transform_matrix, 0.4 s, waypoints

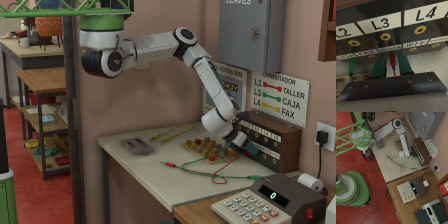R 865 -168 55, 78 -10 -62, -12 -99 0, 31. Base. Camera -307 -1335 664, 54 80 -27, 83 -56 0
matrix: 0.613 -0.124 0.781 0.865 -0.078 -0.992 -0.096 -0.168 0.786 -0.002 -0.618 0.055; gripper: 0.031
base: 0.000 0.000 0.000

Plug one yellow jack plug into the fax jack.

matrix: 0.620 -0.029 0.784 0.838 -0.011 -1.000 -0.028 -0.152 0.784 0.008 -0.620 0.090; gripper: 0.030
